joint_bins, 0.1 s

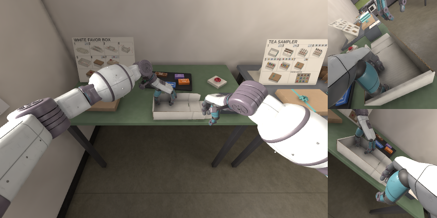R joints 57 52 -35 128 38 -83 43, 634 -216 883, 0 0 -100, 99 15 0, 43, tips 21 26 153, 30 89 155, 6 89 154. L joints 92 25 -72 70 95 -64 -53, 817 -5 802, 0 0 -100, -4 100 0, 50, tips 21 -23 153, 30 -93 154, 6 -93 154. Torso joints 430. Base. Head 0 47. Camera 218 0 1384, 68 0 -73, 0 -100 0

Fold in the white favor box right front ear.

128 128 128 128 128 128 128 92 128 128 128 128 128 128 128 128 128 128 128 128 128 128 128 128 107 128 128 128 128 128 128 128 128 128 128 128 128 128 128 128
